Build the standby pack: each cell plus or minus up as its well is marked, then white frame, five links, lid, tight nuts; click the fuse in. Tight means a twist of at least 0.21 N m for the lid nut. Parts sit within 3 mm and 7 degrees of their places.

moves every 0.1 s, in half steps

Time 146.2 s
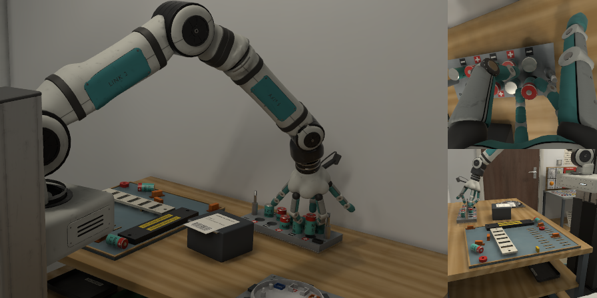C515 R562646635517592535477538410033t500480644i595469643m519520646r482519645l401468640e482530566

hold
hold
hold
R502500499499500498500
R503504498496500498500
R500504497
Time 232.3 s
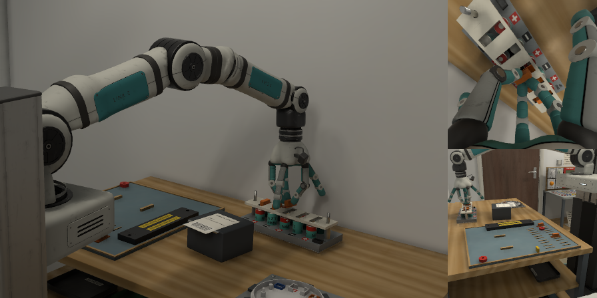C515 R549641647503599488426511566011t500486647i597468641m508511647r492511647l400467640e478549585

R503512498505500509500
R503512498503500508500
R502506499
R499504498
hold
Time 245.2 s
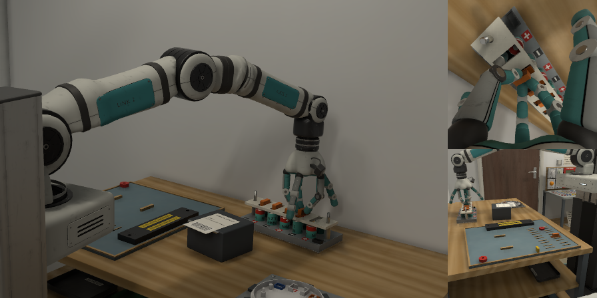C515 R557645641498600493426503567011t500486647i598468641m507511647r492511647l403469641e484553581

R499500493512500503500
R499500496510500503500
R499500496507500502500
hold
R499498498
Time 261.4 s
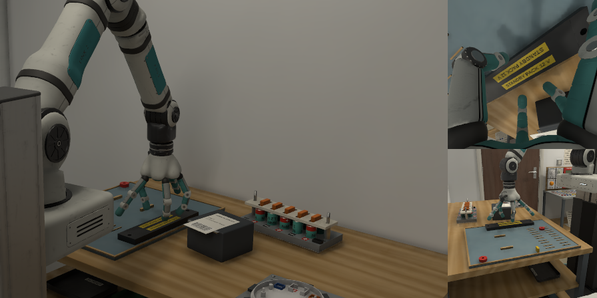C515 R467650645500600500581500442075t500454647i613464629m527537647r473537647l388463629e441512581

hold
hold
R503498498
R505498496
hold
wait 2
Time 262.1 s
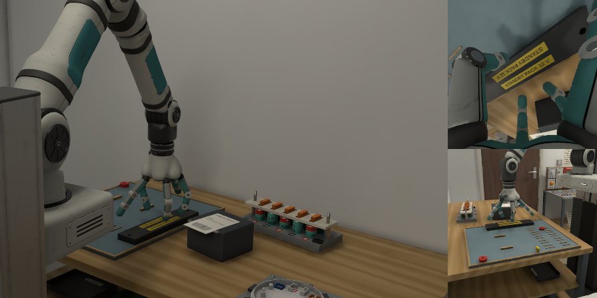C515 R467651645500600500581500442075t500454647i613464629m527537647r473537647l388463629e442512581

R500516497
R500532497
R503532498
R503524498
R500514497
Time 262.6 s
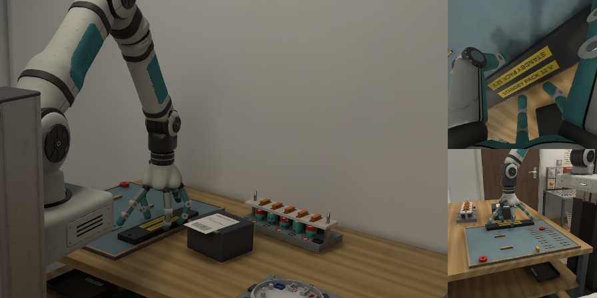C515 R467657645500600500581500442075t500454647i613464629m527537647r473537647l388463629e443515585

R500508497
hold
hold
hold
R500500497t500504500m498497500r502497500
Rt500507500m496494500r504494500
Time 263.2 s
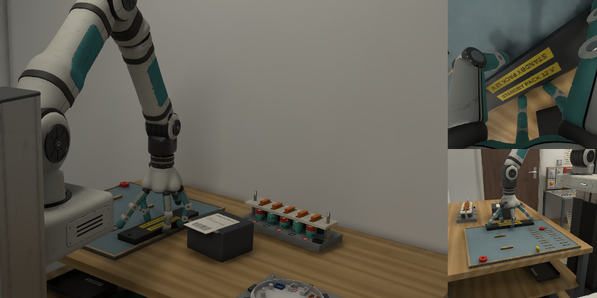C515 R467659645500600500581500442074t500455647i613464629m527537647r473537647l388463629e443516585

Rt500510500m494492500r506492500
Rt500502500m498497500r502497500
Rt500503499i498501502m499498499r501498499l502501502
Ri496501504l505502504
Rt500505499i495501505m498497499r502497499l506502505
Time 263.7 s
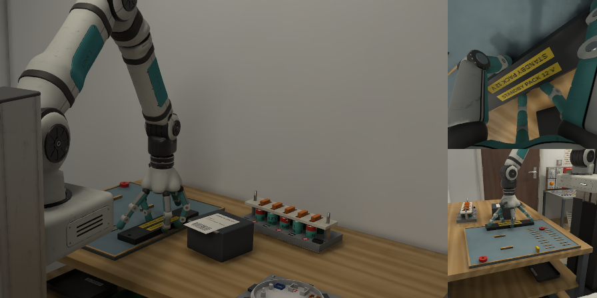C515 R467659645500600500581500442063t500461647i611464631m523532646r477532646l389464631e443516585

R502496499i494502505l506502505
R502494499i496501503
R500490497l504501503
R500484497i497501502l504501503
R500476497i496501503
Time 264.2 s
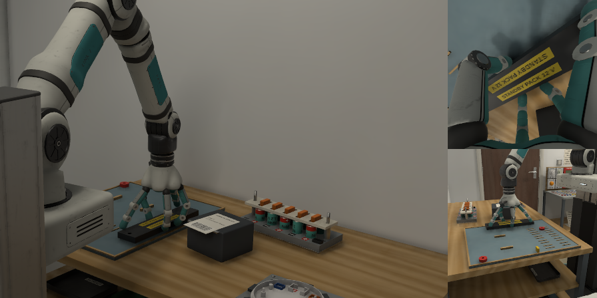C515 R467657645500600500581500442062t500461647i605466635m523532646r477532646l396466637e443515584

R500470497
R500464497
R500468497
R500474497
R500484497
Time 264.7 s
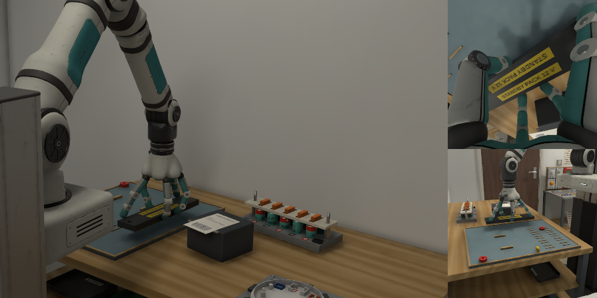C515 R467649645500600500582500442062t500461647i603466637m523532646r477532646l397467637e441511581

hold
hold
hold
R502462499
R509426498500496500500
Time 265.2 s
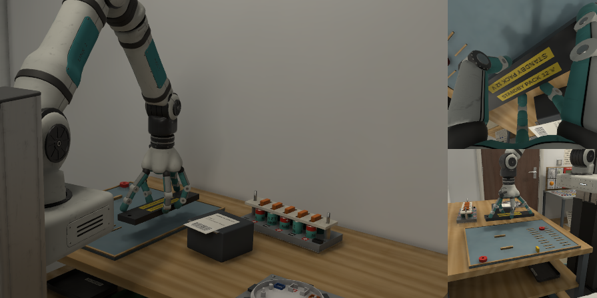C515 R467644645500600500582500442062t500461647i603466638m523532646r477532646l397466637e441509579

R546422497500478500500
R587442500498458501500
R614468502498444501500m499497500r501496500
R621488501498438501500
R622496500498438501500
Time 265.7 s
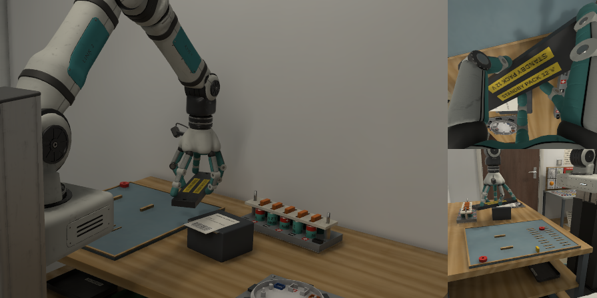C515 R494633645499600499599501485062t500461647i603466638m523532647r477532647l398466637e449510575

R624498502501438502500
R622498503501436502500
R621498501500436500500
R621498501502438499500
R621498501503438500500
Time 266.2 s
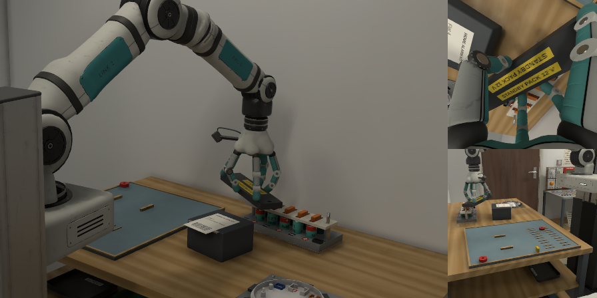C515 R527633647498600499590502543062t500461647i603466638m523532647r477532647l398466637e466524579

R618498501501440502500
R611500501501444502500
R582510501502456499500
R551520500502472499500
R523514500502486499500
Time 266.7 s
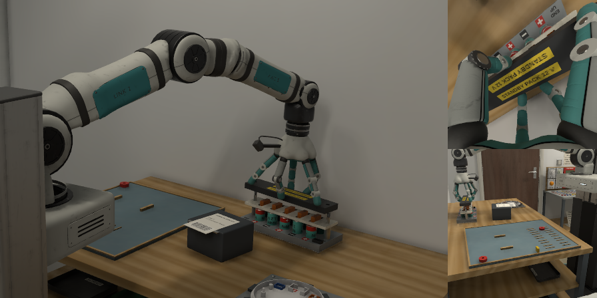C515 R550636647496600498566504575062t500461647i603466638m523532647r477532647l398466637e479545581

R506504498
hold
R497498500
hold
R500498500500500497500
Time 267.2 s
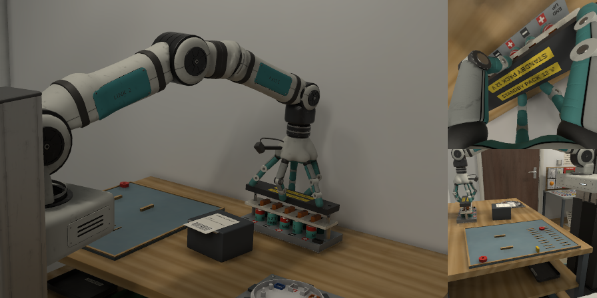C515 R550637647497600499565503576062t500461647i603466638m523532647r477532647l398466637e480546581

R499498498502500496500m500496499r501497499
R497500500
R497502500
R499504498
R499502498
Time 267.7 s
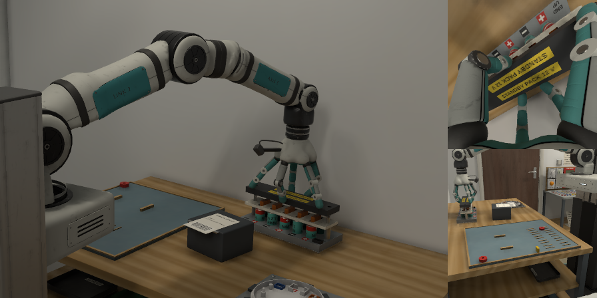C515 R550638647499600499565501576062t500461647i602466638m524531647r477531647l398466637e480545581

R499504498
R499504498
R499502498
hold
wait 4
R496498498
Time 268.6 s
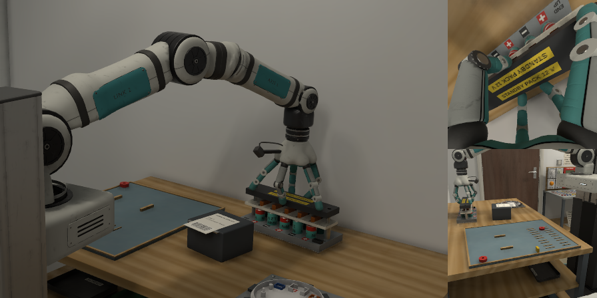C515 R550639647499600499566501576062t500461647i602466638m524531647r477531647l398466637e480546581

hold
hold
hold
R499502498
R497506500
R496508498
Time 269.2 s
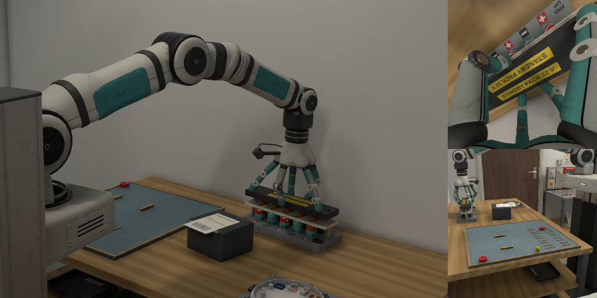C515 R550640648499600499565501576062t500461647i602466638m523531647r477531647l398466637e480546582

R498504497
R499502498m499498499r500497499
R499502498
hold
R499502498500500500500
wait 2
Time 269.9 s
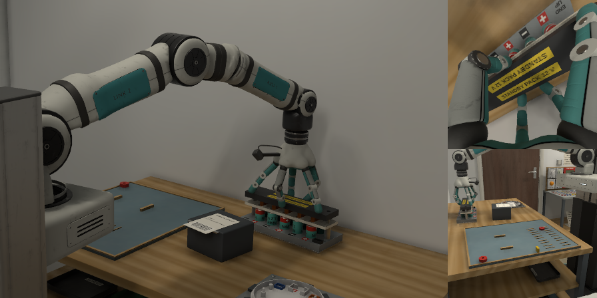C515 R550641648499600499565501576062t500461647i602466638m523531646r477531647l397466637e480546582

R499506498
R499510498
R499514498
R499516498
R499510498
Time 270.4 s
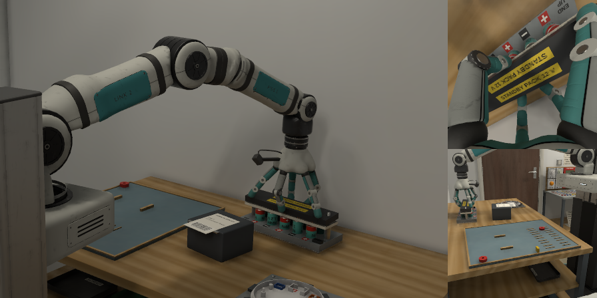C515 R550644648499600499565502576062t500460647i602466638m523531646r477531647l397466637e480548582

R498500497
hold
hold
R499498498t500504499m500498500
R499500498t500501500m500499500r500499500
Rt500499500m500501500r500501500l500499500
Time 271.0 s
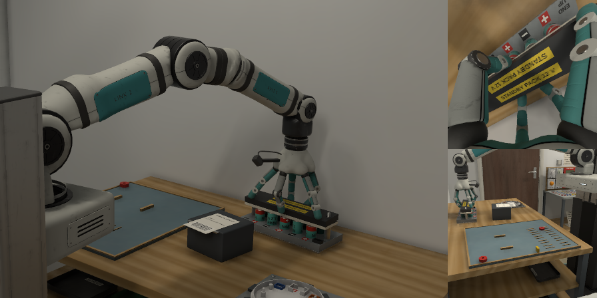C515 R550645647499600499565501576063t500460647i602466638m523532647r477532647l397466637e480548582

R499496498r499501500l500499500
R499494498t500499500m501501500l500501500
R499494498t500499500m501501500r499501500l500501500
R499494498t500497500m502503500r498503500
R499492498t500495500i504499497m504504500r497504500l497499497
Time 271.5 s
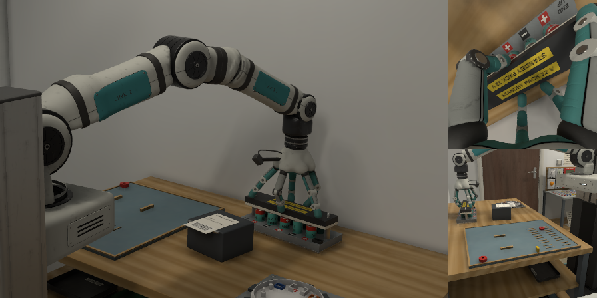C515 R550644648499600499565501576068t500457647i602466638m524534647r475534647l397466637e480548582

Ri507498495l493498495
Rt500498499i508498493l492498494
Ri507498494l493498495
Rr500501500l497499497
R498496497i503499497
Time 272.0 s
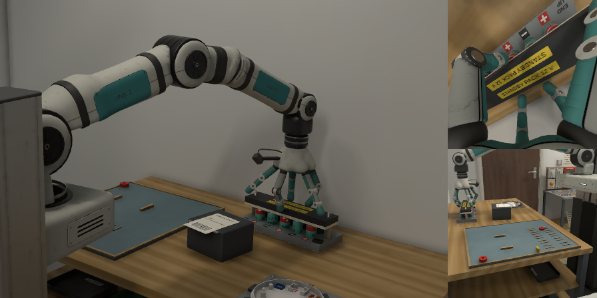C515 R550644648499600499565501576075t500454646i612464630m527537647r473537647l389464631e480547582

R498488497
R498478497l499500499
R496474495502502499500
R496472495
R496472495i501500500
